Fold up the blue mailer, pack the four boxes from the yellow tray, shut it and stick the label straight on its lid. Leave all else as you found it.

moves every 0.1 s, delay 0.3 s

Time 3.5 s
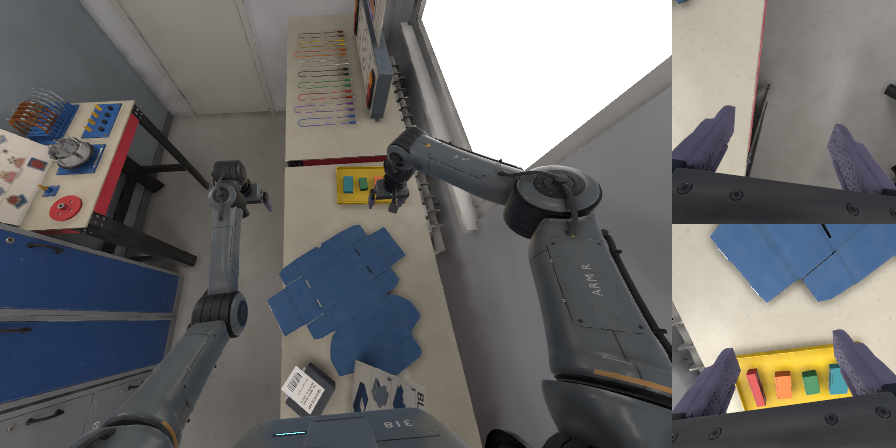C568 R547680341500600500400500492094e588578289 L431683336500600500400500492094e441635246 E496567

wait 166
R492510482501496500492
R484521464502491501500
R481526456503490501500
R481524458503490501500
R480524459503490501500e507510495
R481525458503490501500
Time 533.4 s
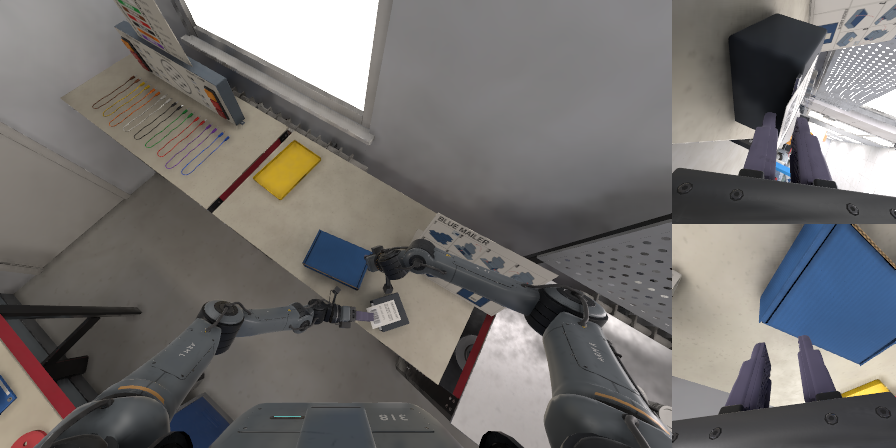C569 R534710296487594532405498468030e612622246 L534734243595529490530405508011e431645241 E500569

L491504497500499498500
L485504495501500496500
L479505493501500496500
L473503493501500497500
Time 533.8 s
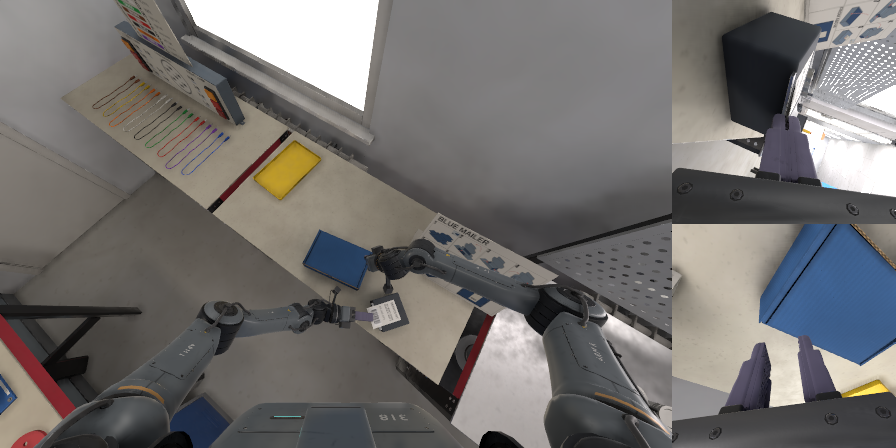C569 R533711297487594531405498468030e611623247 L533734244596526490527404507001e429646241 E500569

L470501492501500497500
L468498491501500497500
L467498490500500497500
L469492492500500498500
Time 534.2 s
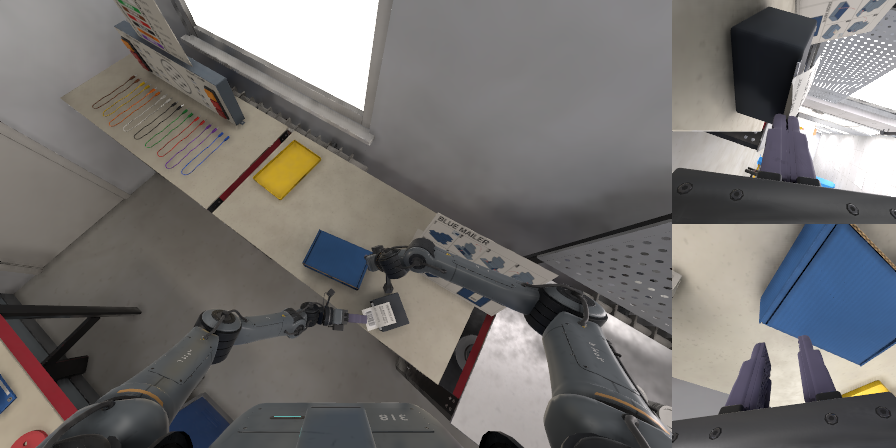C569 R534710296487594531405498468030e612622247 L527734241598519490520402505000e428647236 E500569

L473481493
L484473501500498501500
L490474510499495501500e472483515
L492481521499491501500
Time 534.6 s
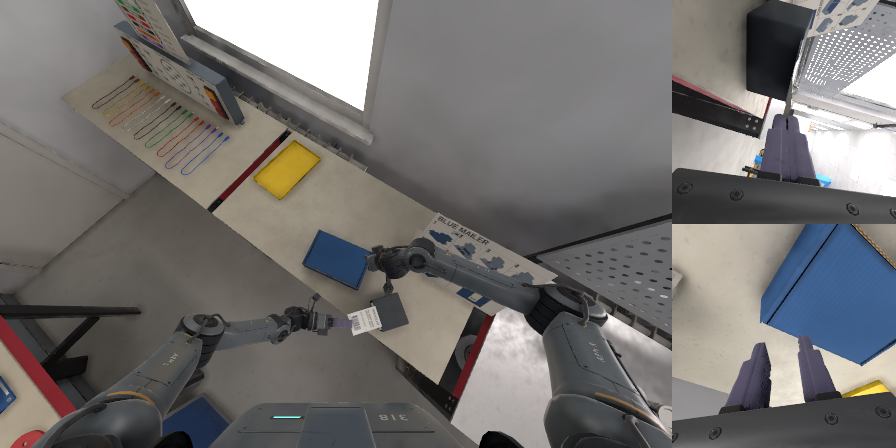C569 R534710296487594531405498468030e612622246 L513732237598515491515401505000e417646234 E500569

L494489532499486501500
R500500500 L495494539499483501500
L495497540499483501500
L494497541499483501500
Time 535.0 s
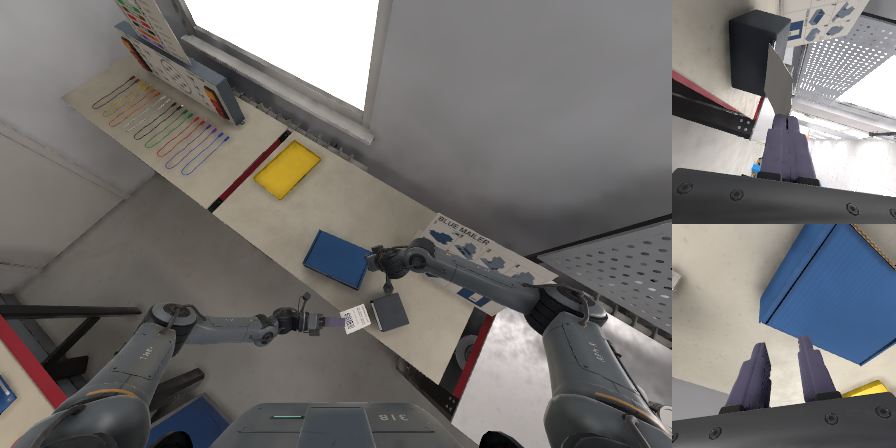C569 R534710296487594531405498468030e612622246 L508722241599517498517402506000e405639239 E500569

L493497541499482501500
L493497540499482501500
L493497539499483501500
L493496541499482501500e504503497
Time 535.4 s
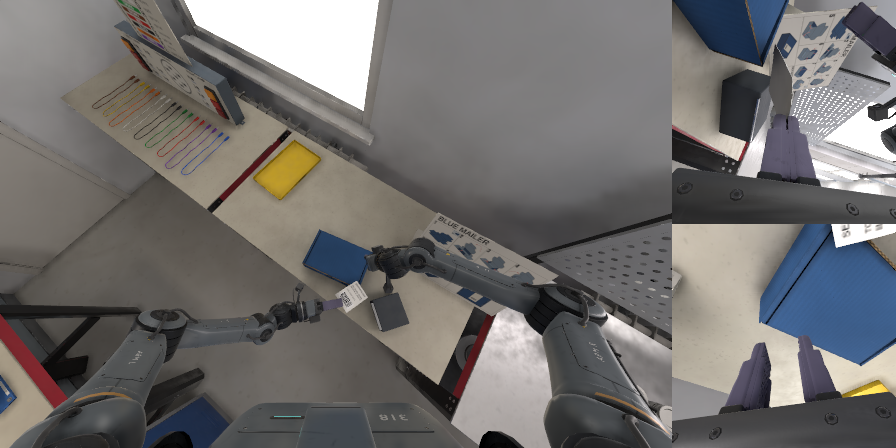C569 R534710296487594531405498468030e612622247 L505719258595519523516402512000e401639236 E500569

L493497541499482501500
L493497540500483501500
L491497539499483501500
L493498530499486501500
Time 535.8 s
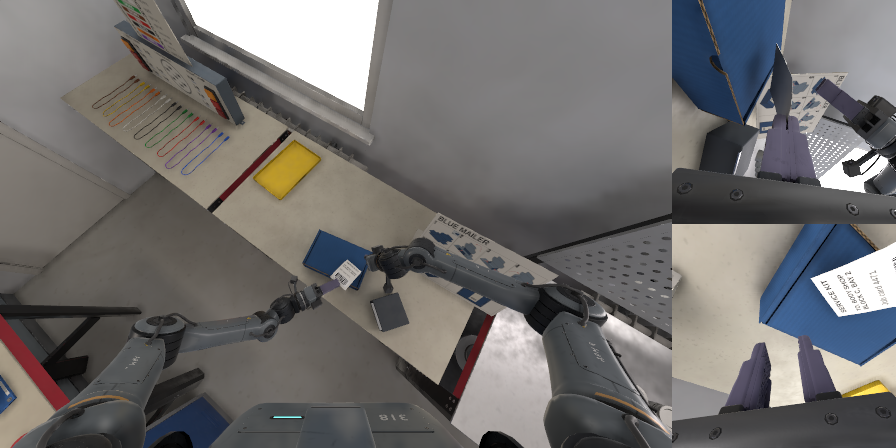C569 R534710296487594531405498468030e612622247 L502718276586521547514403518000e402640233 E500569

L497498514500493501500
hold
hold
hold
